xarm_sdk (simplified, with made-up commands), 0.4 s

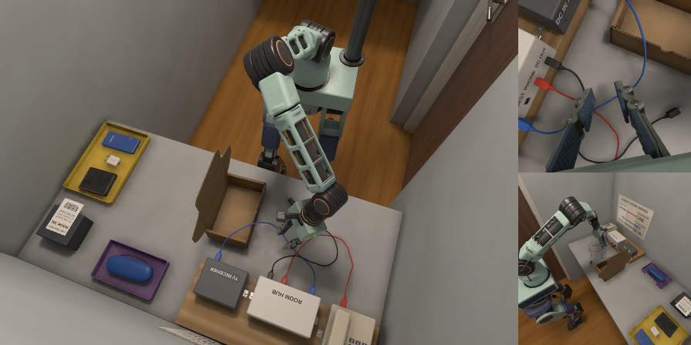R 593 51 122, 16 -31 -94, -82 -57 5, 36. Base. Camera 888 78 1173, -42 -14 -90, -26 97 -3
arm.set_servo_cartesian([592.9, 50.7, 122.0, 176.8, -20.2, -54.0])
arm.set_gripper_position(221)
base.move(0.0, 0.0, 0.0)

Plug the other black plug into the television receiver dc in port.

arm.set_servo_cartesian([535.1, 70.3, 117.3, 169.6, -25.4, -83.7])
base.move(0.1, 0.0, 0.0)
